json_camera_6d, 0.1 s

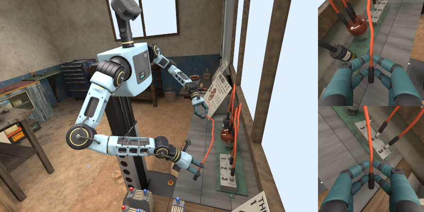R 176 285 738, 76 54 37, 45 -2 -89, 3, tips 18 -9 132, 19 11 132, -19 14 131, -19 -12 130. L 299 64 1083, 34 90 -26, -93 36 4, 3, tips 18 10 132, 19 -9 132, -19 -13 131, -19 13 131. Base. Camera 708, -11 -89 -44
{"right": {"position": [0.176, 0.285, 0.738], "rotation": [0.478, -0.840, 0.258, 0.447, -0.020, -0.894], "gripper": 0.003, "thumb": [0.018, -0.009, 0.132], "index": [0.019, 0.011, 0.132], "middle": [-0.019, 0.014, 0.131], "ring": [-0.019, -0.012, 0.130]}, "left": {"position": [0.299, 0.064, 1.083], "rotation": [-0.135, -0.232, -0.963, -0.932, 0.359, 0.044], "gripper": 0.003, "thumb": [0.018, 0.010, 0.132], "index": [0.019, -0.009, 0.132], "middle": [-0.019, -0.013, 0.131], "ring": [-0.019, 0.013, 0.131]}, "base": [0.000, 0.000, 0.000]}

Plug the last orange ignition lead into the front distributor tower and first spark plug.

{"right": {"position": [0.181, 0.259, 0.744], "rotation": [0.350, -0.937, 0.000, 0.229, 0.086, -0.970], "gripper": 0.000, "thumb": [0.018, 0.008, 0.125], "index": [0.019, -0.013, 0.120], "middle": [-0.019, -0.006, 0.122], "ring": [-0.019, 0.006, 0.122]}, "left": {"position": [0.291, 0.049, 1.058], "rotation": [-0.120, -0.494, -0.861, -0.905, 0.411, -0.109], "gripper": 0.000, "thumb": [0.018, -0.005, 0.125], "index": [0.019, 0.013, 0.120], "middle": [-0.019, 0.008, 0.121], "ring": [-0.019, -0.007, 0.122]}, "base": [0.000, 0.000, 0.000]}
